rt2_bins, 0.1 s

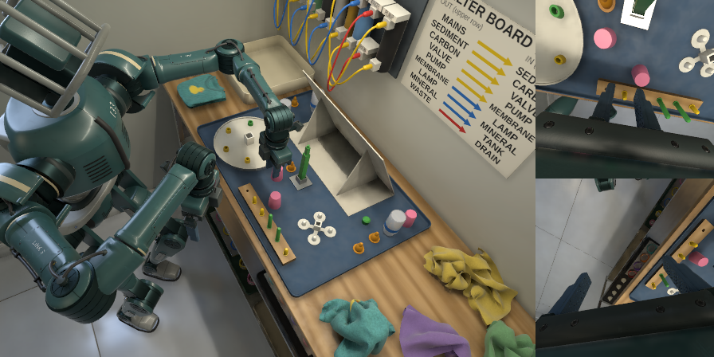R 408 -82 1095, 0 0 -100, 0 100 0, 110. L 511 188 990, -1 0 -100, 69 -72 0, 30. Base. Camera 640 -503 1877, -12 59 -80, 96 27 6

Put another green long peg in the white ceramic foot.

0 128 128 128 128 128 128 0 133 110 127 129 128 122 186 128 128 128
